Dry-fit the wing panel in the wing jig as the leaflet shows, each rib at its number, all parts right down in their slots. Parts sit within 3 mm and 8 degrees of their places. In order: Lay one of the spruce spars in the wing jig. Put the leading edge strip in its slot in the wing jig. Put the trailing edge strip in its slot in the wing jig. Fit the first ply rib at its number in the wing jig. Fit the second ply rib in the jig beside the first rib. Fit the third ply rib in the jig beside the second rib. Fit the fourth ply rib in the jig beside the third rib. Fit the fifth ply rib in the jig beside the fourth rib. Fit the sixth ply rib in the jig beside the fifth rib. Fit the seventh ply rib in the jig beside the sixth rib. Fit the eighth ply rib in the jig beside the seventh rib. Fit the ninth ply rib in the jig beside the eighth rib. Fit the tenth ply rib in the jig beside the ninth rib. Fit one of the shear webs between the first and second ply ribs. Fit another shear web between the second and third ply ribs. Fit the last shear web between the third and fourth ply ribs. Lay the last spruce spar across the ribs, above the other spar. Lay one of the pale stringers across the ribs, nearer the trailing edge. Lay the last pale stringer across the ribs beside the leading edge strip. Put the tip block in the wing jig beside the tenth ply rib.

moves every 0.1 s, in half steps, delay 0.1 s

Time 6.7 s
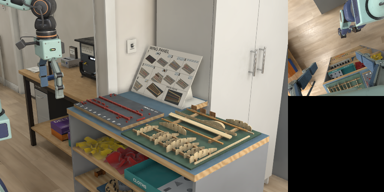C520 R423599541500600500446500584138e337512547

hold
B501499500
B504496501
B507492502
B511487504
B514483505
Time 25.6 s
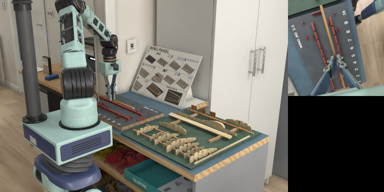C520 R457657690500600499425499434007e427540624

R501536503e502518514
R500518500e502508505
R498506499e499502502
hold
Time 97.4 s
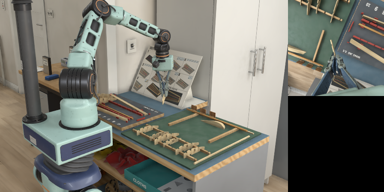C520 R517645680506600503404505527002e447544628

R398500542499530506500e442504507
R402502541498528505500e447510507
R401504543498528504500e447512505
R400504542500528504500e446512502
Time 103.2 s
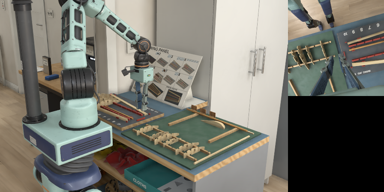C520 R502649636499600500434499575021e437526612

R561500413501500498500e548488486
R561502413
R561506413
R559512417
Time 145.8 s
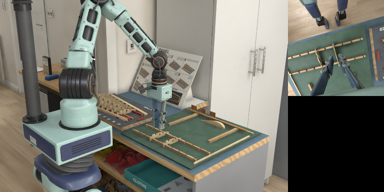C520 R516659613500600501434500575021e453528613

R500512500
R500524500
R501532503
R502534501500502500500
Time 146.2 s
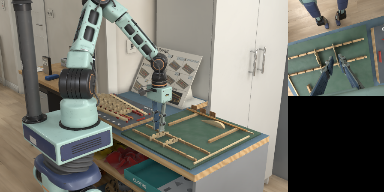C520 R516664613500600500434500575021e456530615

R500528500
R500516500
R500506500
R500502500
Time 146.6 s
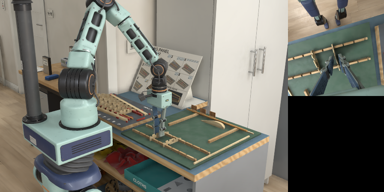C520 R516668614500600500435500576021e458532617

hold
R500500500500500500479
hold
hold
hold
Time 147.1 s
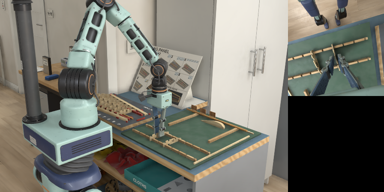C520 R516668614500600501435500576006e458532617

hold
hold
R500492500
R500476500
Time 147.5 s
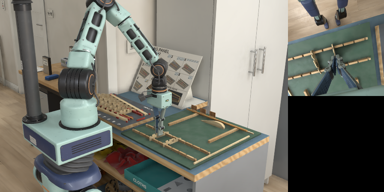C520 R516667614500600501435500576002e458532616

R498456499e474480484
R500438500e464472477
R500440500e468474474
R500456500e478484481
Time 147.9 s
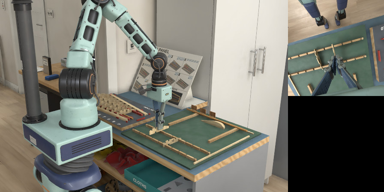C520 R516657613500600501435500576002e451526611

R500478500
hold
hold
hold
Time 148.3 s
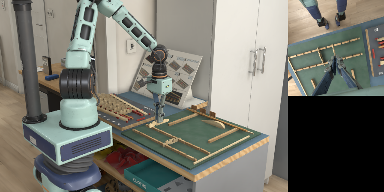C520 R516653613500600500435500576002e450525610

R496488509
R487476523
R471474550
R455480574e449502506
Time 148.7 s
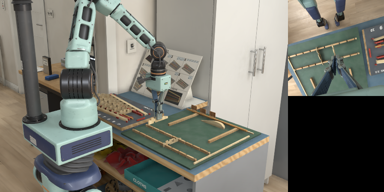C520 R513649619500600501435500576002e445524609

R448488586e447510516
R448496591e452514518
R446500594e457518518
R445500593502498501500e459520519
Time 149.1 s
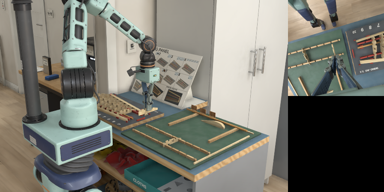C520 R501647639500600500435500576002e434527613

R445502592e462522520
R445504592e467526520
R447510592e470532524
R451520585e476534529
